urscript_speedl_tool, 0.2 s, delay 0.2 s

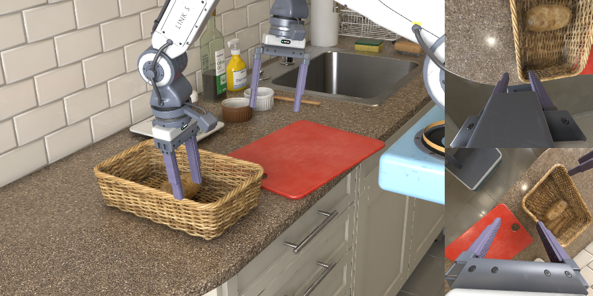R 88 429 1185, -16 97 -16, -98 -17 -7, 80. L -87 513 1002, 9 99 12, 58 -16 80, 44. Camera 641, -2 40 91, 100 4 0

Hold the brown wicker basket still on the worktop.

speedl(in_tool([0.034, 0.152, 0.101, -0.18, 0.05, 0.66]), a=5) # right
rq_move(0) # right
speedl(in_tool([0.001, 0.001, 0.002, 0.00, 0.00, 0.00]), a=5) # left
rq_move(115) # left
